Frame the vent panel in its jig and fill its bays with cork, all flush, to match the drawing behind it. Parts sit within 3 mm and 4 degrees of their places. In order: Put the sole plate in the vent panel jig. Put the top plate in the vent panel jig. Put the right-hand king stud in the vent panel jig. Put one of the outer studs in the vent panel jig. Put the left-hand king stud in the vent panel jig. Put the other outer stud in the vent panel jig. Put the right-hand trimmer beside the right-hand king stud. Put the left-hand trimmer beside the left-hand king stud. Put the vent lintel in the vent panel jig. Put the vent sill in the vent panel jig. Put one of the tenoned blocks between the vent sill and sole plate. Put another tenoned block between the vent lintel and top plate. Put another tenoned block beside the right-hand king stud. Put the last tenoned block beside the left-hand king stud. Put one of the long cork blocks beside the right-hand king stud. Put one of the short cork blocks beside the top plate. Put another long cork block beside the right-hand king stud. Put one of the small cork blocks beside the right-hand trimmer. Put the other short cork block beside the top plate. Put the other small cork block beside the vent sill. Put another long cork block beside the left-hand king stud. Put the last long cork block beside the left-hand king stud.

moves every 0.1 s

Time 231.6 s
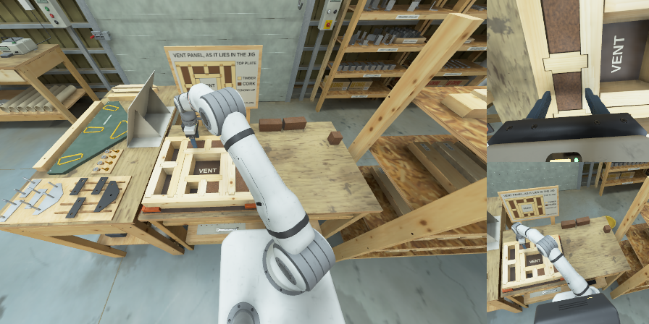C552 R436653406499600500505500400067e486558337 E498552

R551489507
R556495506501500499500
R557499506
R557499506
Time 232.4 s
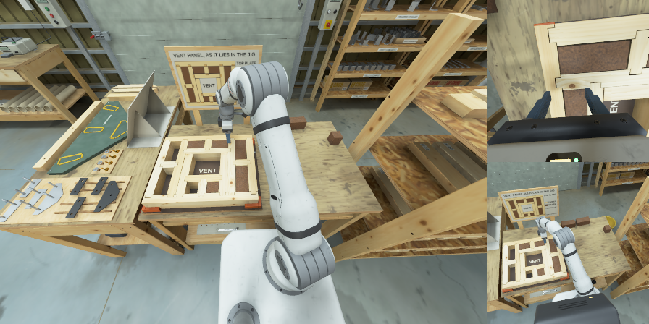C552 R480651412499600502505502400067e509545337 E498552

R557499506
R557499506
R557500507501500499500
R557500507
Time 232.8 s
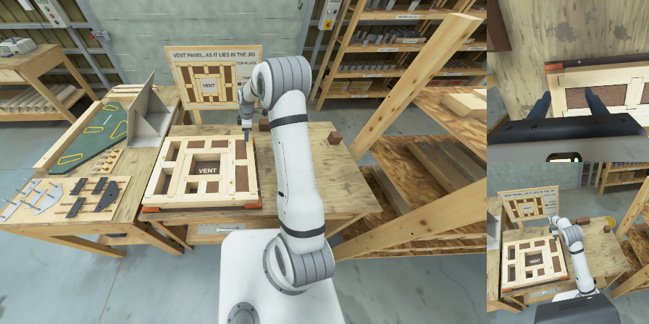C552 R503651415500600502505502400067e520542338 E498552

R557499507
R557499507
R557500507
R556500507
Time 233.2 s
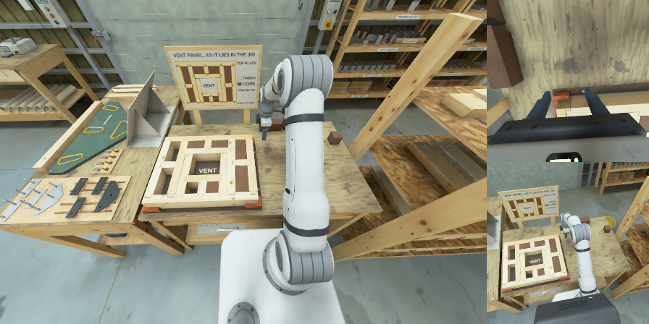C552 R524651418500600502505502400067e531542339 E498552

R556500507
R557500507501500499500
R557500507
R557500507
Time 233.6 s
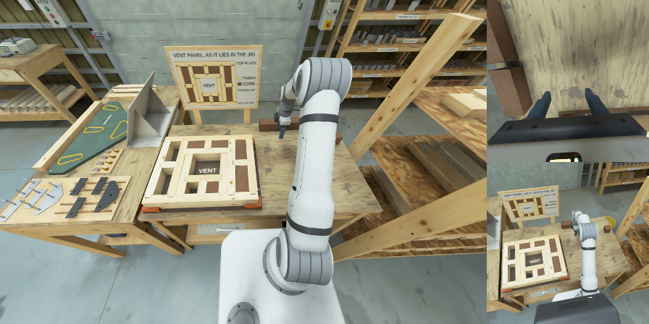C552 R550651422500600503505503400067e542544341 E498552

R557500506
R557500507
R557500507
R557500507
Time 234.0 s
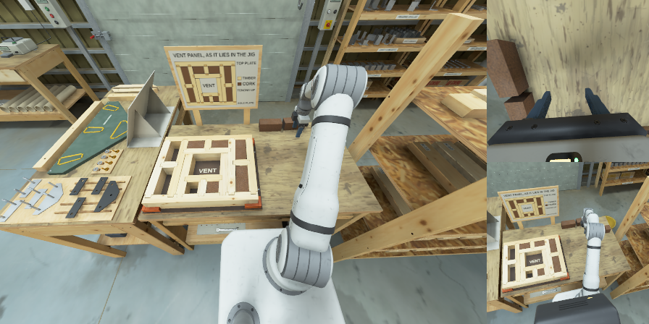C552 R573651425501600503505503400067e553549343 E498552

R557500507501500499500
R556500507
R556500507
R557501507500501499500
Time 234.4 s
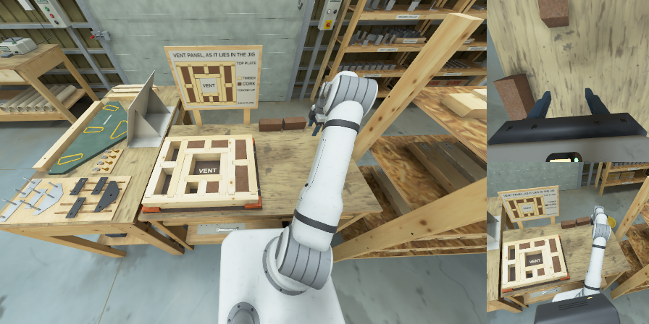C552 R596651428501600504505504400067e565556346 E498552

R558501507
R557501507
R556501506
R555503506501500499500
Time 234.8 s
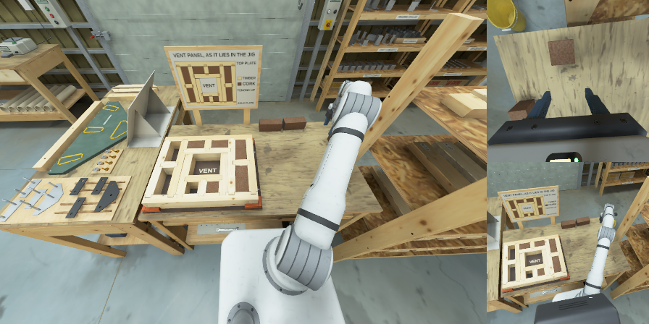C552 R619651431502600503505503400067e577570349 E498552

R548508506
R538513506
R522515504
R511513502
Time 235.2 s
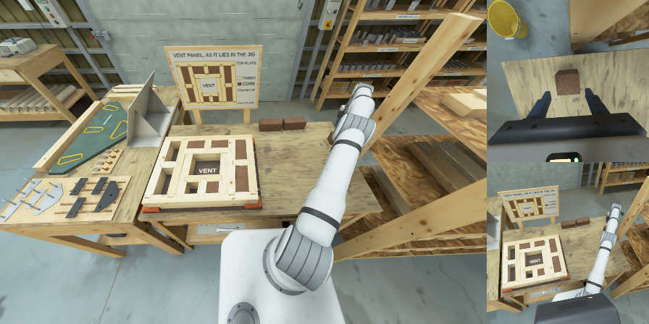C552 R634655433502600504505504400067e585588351 E498552

hold
R501502500
hold
hold
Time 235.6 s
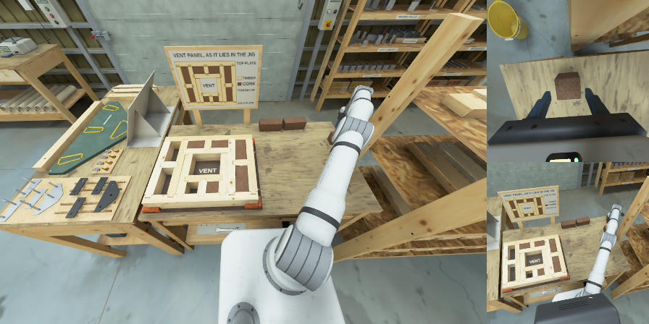C552 R635657433502600504505504400067e586590352 E498552

hold
R499507500
R499516500
R500521500
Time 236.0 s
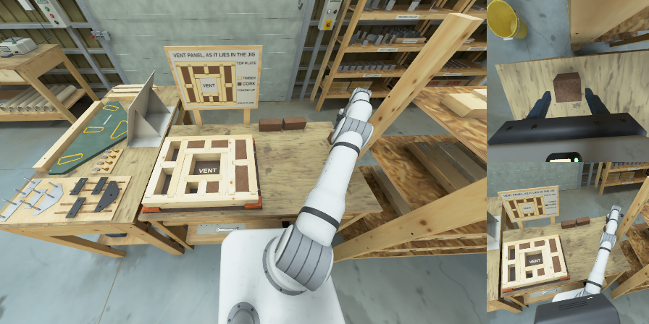C552 R635661433502600504505504400067e586591352 E498552

R501518501
R501510501
R500504500
hold
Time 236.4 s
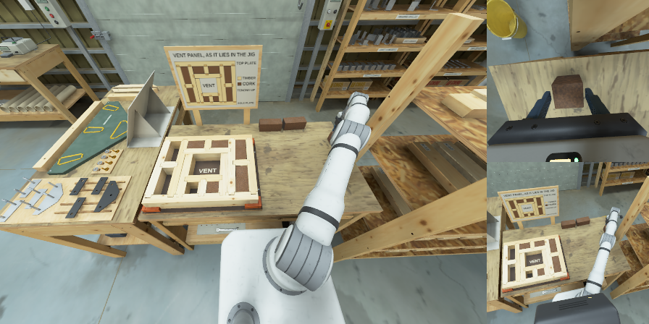C552 R635665433502600504505504400067e586593352 E498552

R500499500500500500478
R500500500
hold
hold
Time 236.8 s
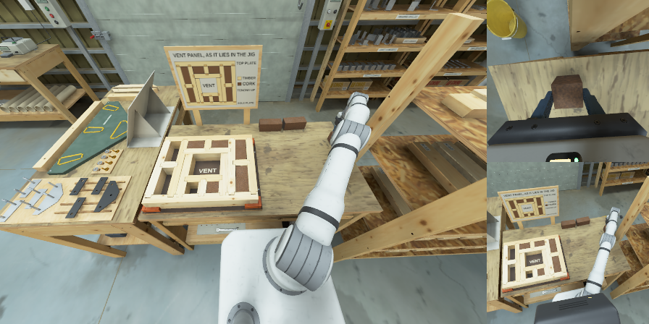C552 R635665433502600504505504400056e586593352 E498552

R500499500
hold
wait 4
R500492500
R500482500
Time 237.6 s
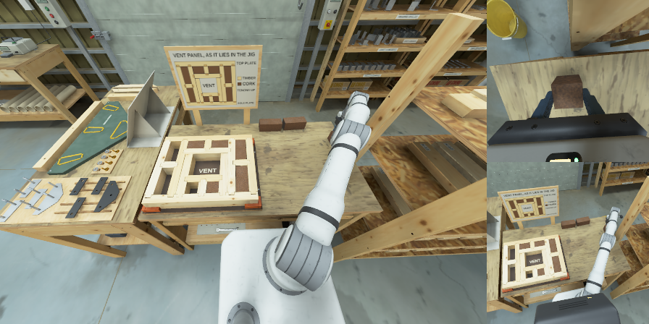C552 R635663434503600504505504400056e586593352 E498552

R500466500
R499455498
R492448494
R482450487
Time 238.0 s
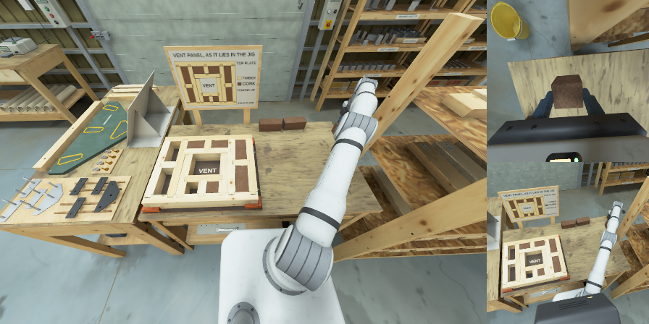C552 R633646432503600504505504400056e585585351 E498552

R467462481
R456477476
R449490474
R446496474
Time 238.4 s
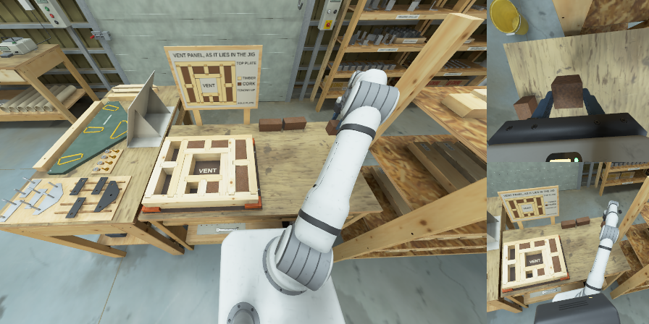C552 R616637423503600505505505400056e575557342 E498552

R446499474
R446500475
R446500475
R446499475
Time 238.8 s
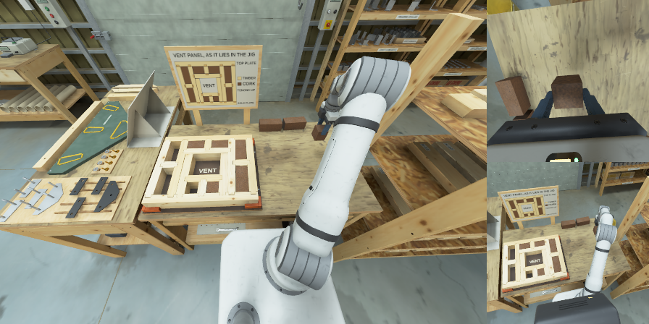C552 R597638414503600505505505400056e562541333 E498552

R447499475
R447499475
R447500475
R447499475
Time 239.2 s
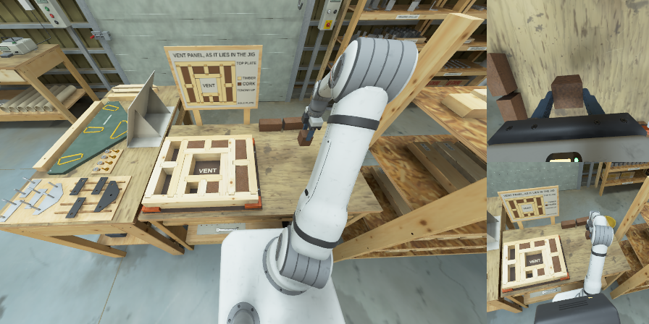C552 R573638402503600505505505400056e551531324 E498552

R447499475
R447499475500499501500
R446499475
R447499476
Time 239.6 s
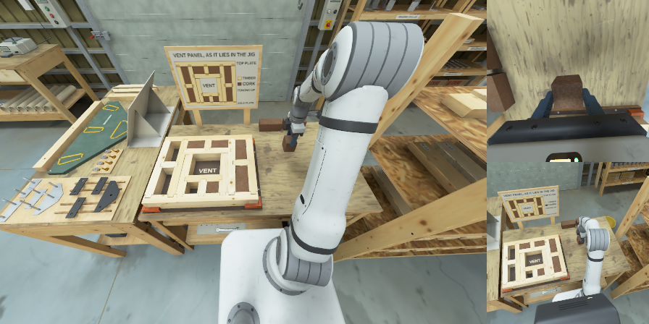C552 R551637392502600505506505400056e542525316 E498552

R447500476
R447500475
R446500475
R446499475
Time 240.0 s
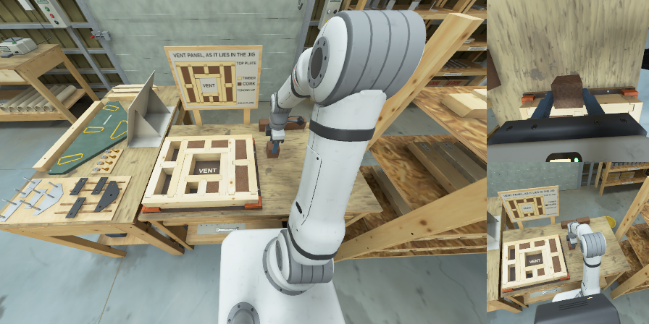C552 R529638382502600505505505400056e534521308 E498552

R447499476
R447499476
R447499476
R447500476
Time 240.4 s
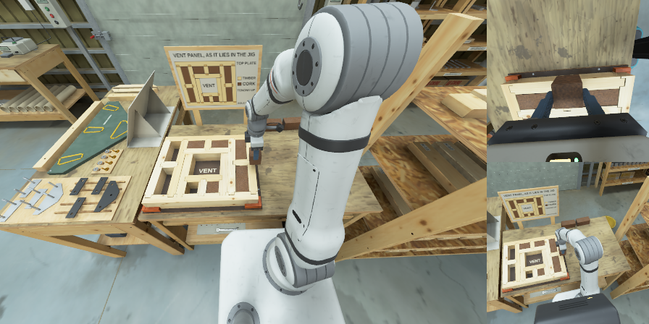C552 R508637371502600505505505400056e527519302 E498552

R447500476
R446500476
R446500476
R446500476
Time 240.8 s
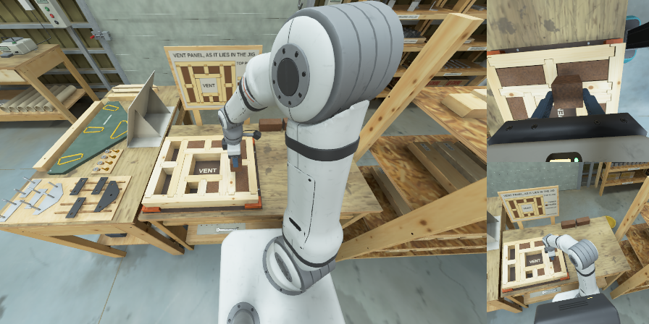C552 R487638361502600505505505400056e520518297 E498552

R446500476
R446499476
R446499476
R446500476
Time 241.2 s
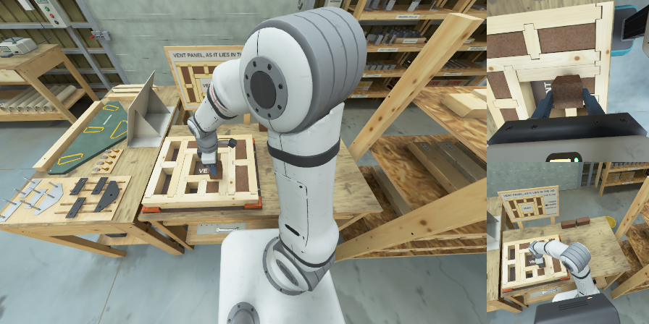C552 R465637351502600505505505400056e512519295 E498552

R446501476
R447502477
R453505479
R461508483
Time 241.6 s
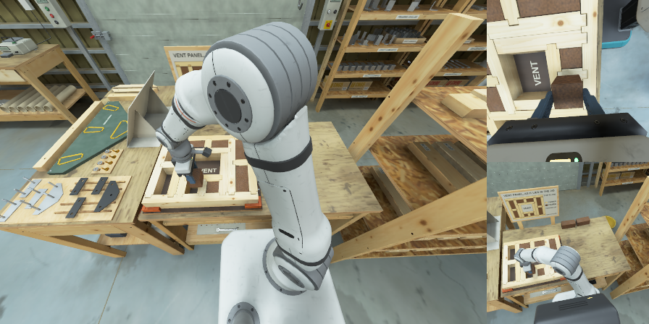C552 R445639341502600505506505400056e503522294 E498552

R475511489
R487511495
R496507499
hold
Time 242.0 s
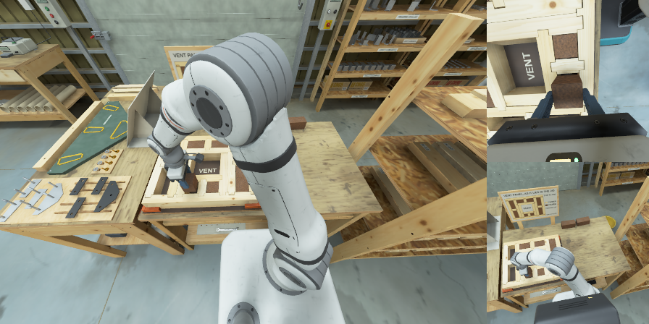C552 R440642339501600504505504400056e497524295 E498552

hold
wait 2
R500504500
R500508500
R500510500
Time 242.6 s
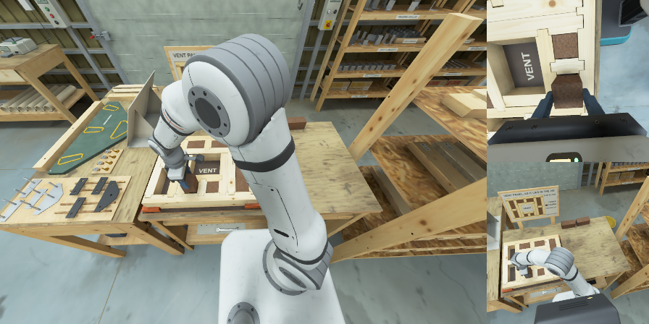C552 R440643339501600504505504400056e496525296 E498552

R500509500
R500507500500500501500
R500506500
R500504500
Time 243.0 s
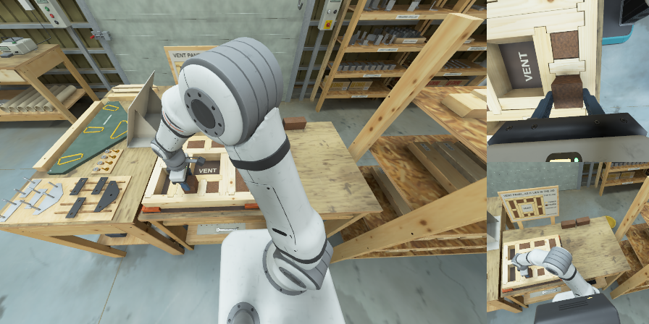C552 R440647339501600504505504400056e495526297 E498552

hold
hold
R500500500
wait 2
R500507500
R500514500
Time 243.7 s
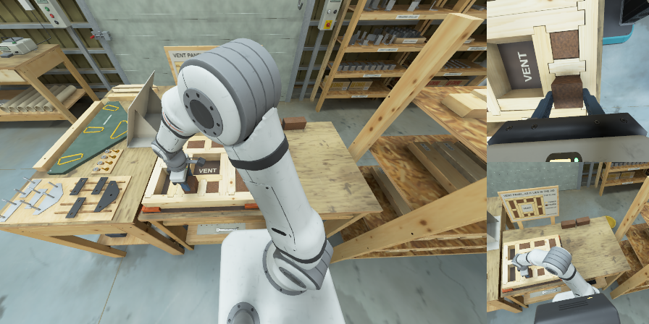C552 R440649339501600504505504400056e494526298 E498552

R500519500
R500518500
R500516500
R500512500500501500511
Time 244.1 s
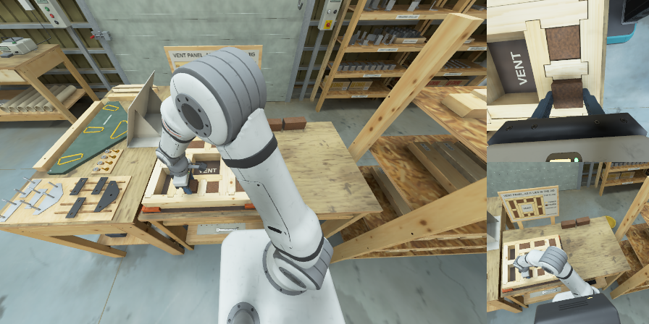C552 R440656339501600504505504400056e490529300 E498552

R500506500
R500502500500500500500
hold
hold
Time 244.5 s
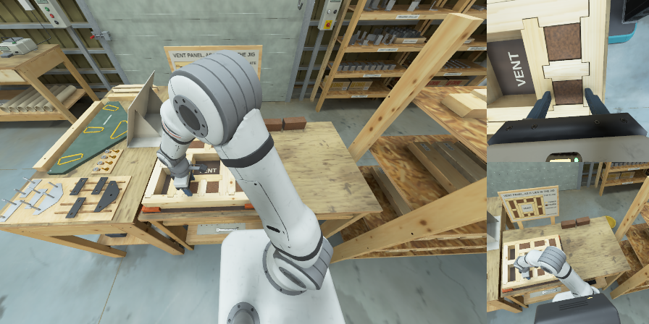C552 R440658339501600504505504400067e490530301 E498552

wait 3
R500498500
R500491500e500491500
R500482500e500482500
R500475500e501476499
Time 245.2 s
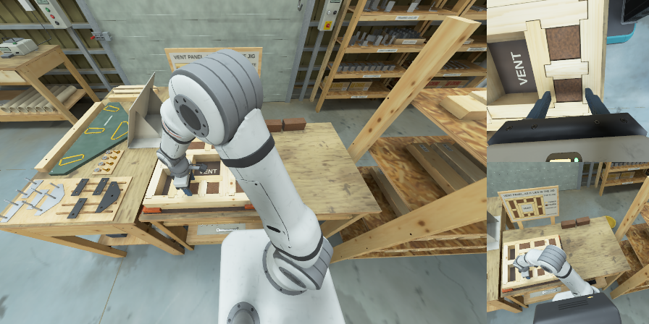C552 R440657339501600504505504400067e490528301 E498552

R500473499e502476498
R500474500e502476499
R500478500e499478501
R500486500e496482503
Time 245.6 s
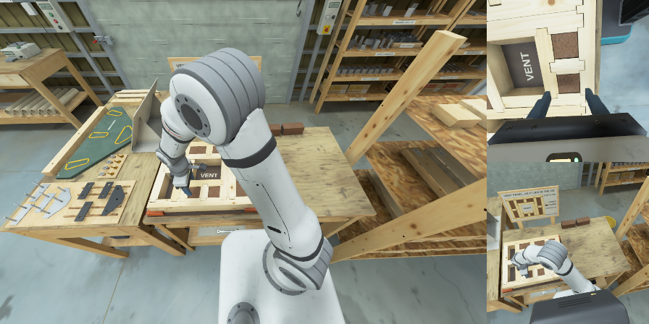C552 R440656339501600504505504400067e490529301 E498552

hold
hold
hold
hold
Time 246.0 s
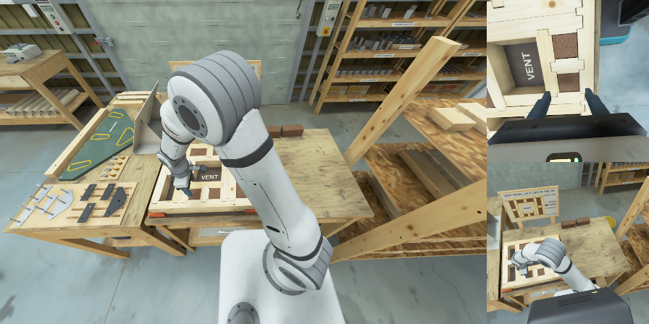C552 R440658339501600504505504400067e489530301 E498552

hold
R503495503
R507490508
R517490520
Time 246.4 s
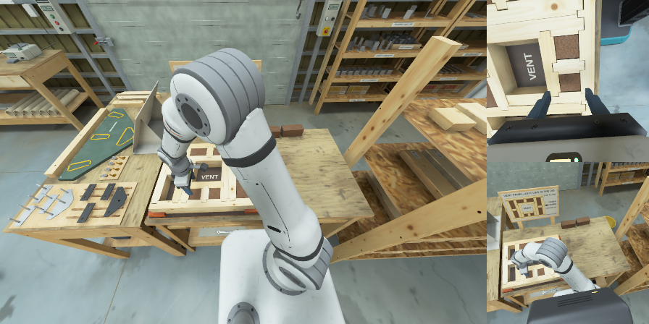C552 R441656341501600504505504400067e491529301 E498552

R526495532
R533500541
R536503543
R536504543
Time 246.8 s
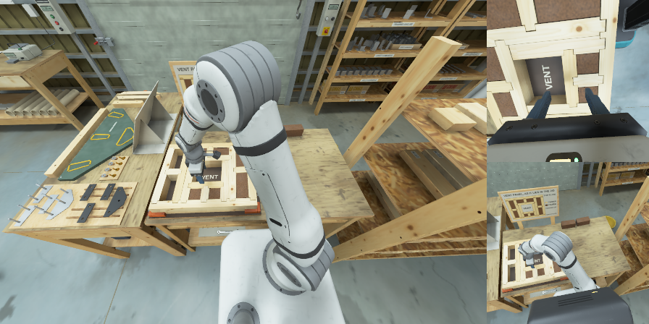C552 R453655355501600504505504400067e497529308 E498552

R536504543
R536505544
R537505544
R536505543
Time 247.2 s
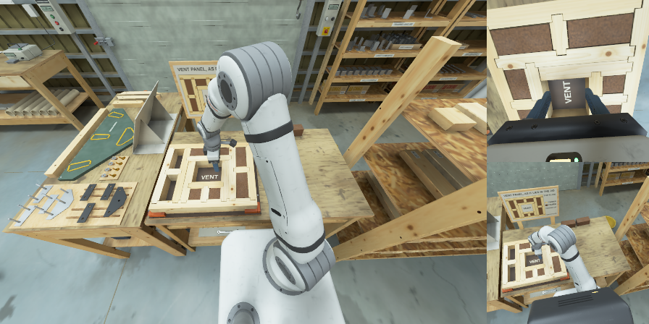C552 R468657373501600504505504400067e503532318 E498552

R536504543
R536504544501500500500
R536504544
R536505544
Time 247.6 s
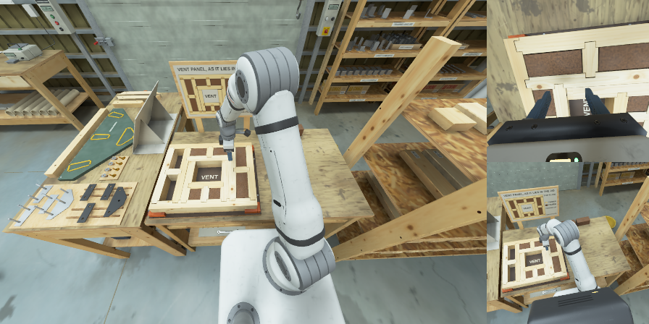C552 R482659391500600504505504400067e509536328 E498552

R536505543
R536505543500500500500
R536504543
R536504544
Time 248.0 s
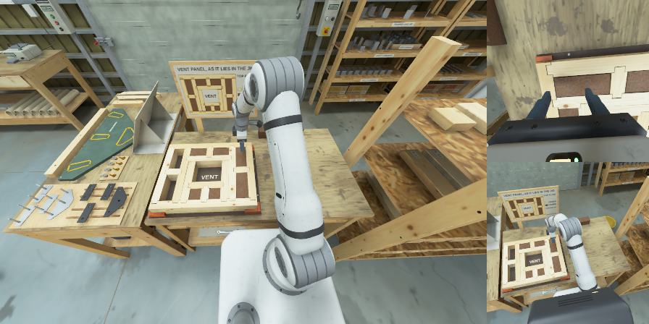C552 R497661409500600504505504400067e516543338 E498552

R536505544501500500500
R536505544
R536505543
R536505543
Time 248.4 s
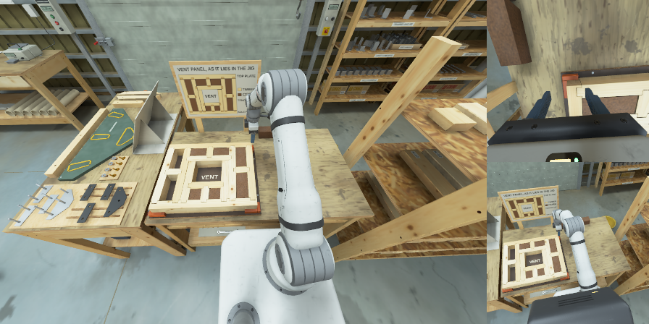C552 R511663427500600504505504400067e523553348 E498552

R536505543
R536505544
R536505544
R535506543
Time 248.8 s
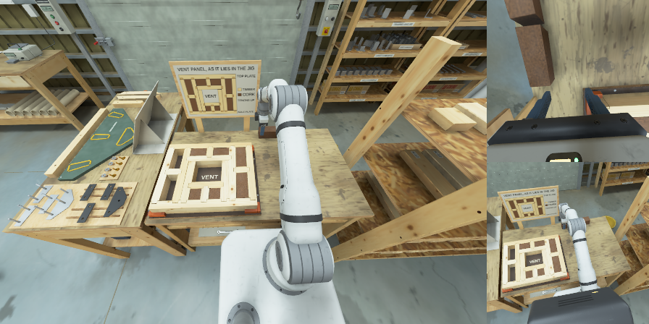C552 R525665445500600504505504400067e530568358 E498552

R534507542
R529512536
R523516529
R514516518501500500500
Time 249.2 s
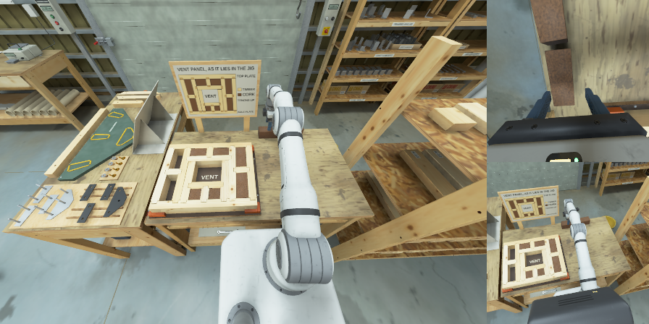C552 R536668458500600504505504400067e536592366 E498552

R506512509
R501506503
hold
hold
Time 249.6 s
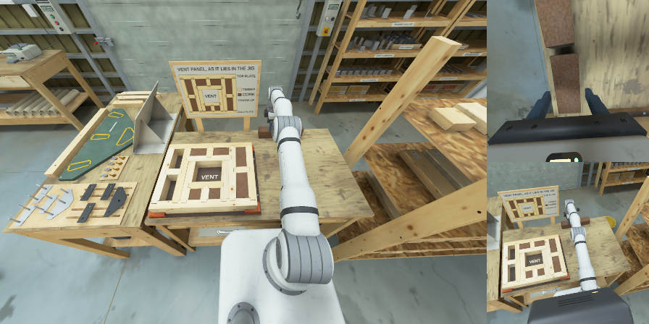C552 R539673462500600505505505400067e537599368 E498552

hold
hold
R502507500
R504515501
R503520501
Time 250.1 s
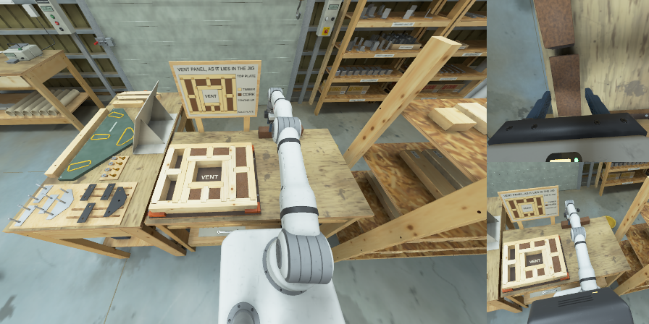C552 R540676462500600505505505400067e538602368 E498552

R501517501
R500511500
hold
hold
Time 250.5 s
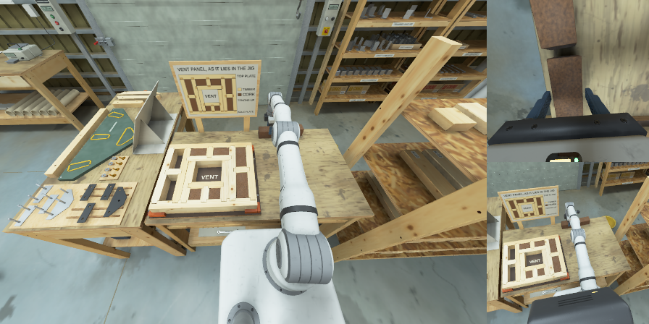C552 R540680463500600505505505400067e538606368 E498552

R500499500501500500478
hold
hold
hold
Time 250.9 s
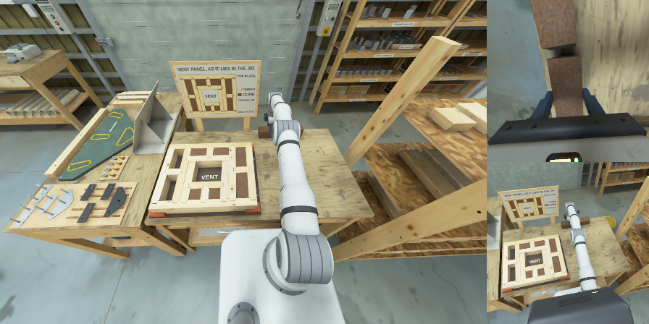C552 R540680463500600506505506400057e538604368 E498552

hold
hold
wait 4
R500493499
R500484500
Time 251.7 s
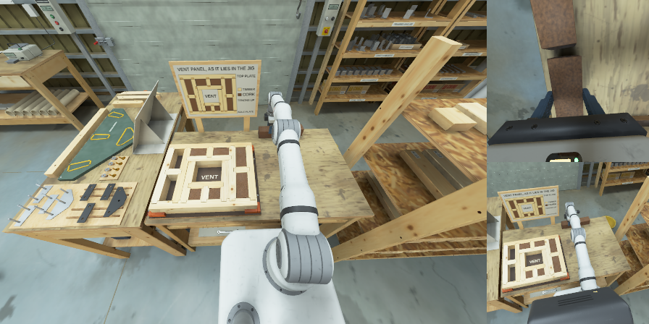C552 R540679463500600506505505400056e538604368 E498552

R500467500
R499455499
R495447495500498500500
R487450488499496500500
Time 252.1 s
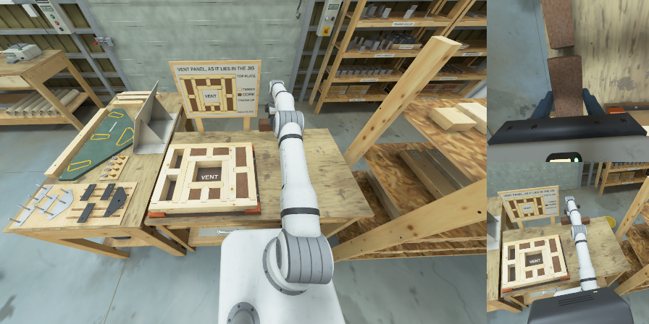C552 R539661462500600506507506400056e537593367 E498552

R473461482499491500500
R459475477499487500500
R451489475499484500500
R449495474500483500500
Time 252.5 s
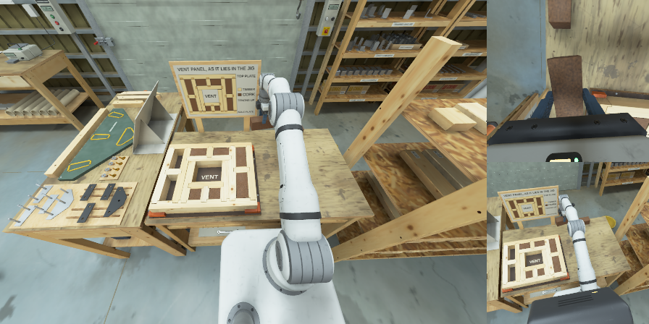C552 R525653454500600505522505403056e530574361 E498552

R449499474500483500500
R448499474499483500500
R448499475499483500500
R448499475499483500500
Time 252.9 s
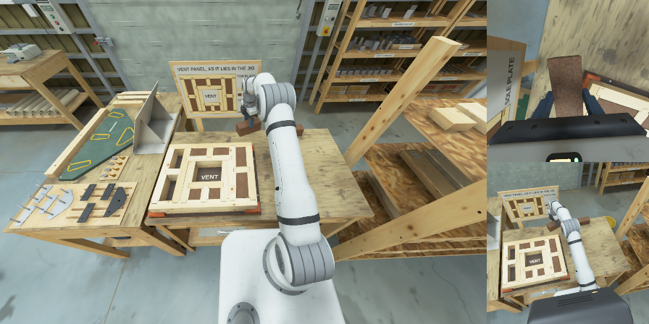C552 R502653442499600504547504412056e520564354 E498552

R449499475500483500500
R448499475500483500500
R448499475500483501500
R448499475499483501500
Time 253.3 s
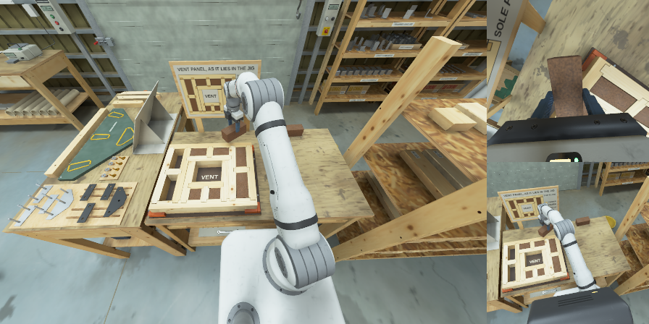C552 R481652432498600504567504426056e510559349 E498552

R449499474499483500500
R449500475500483500500
R448500475500483500500
R448499475500483501500
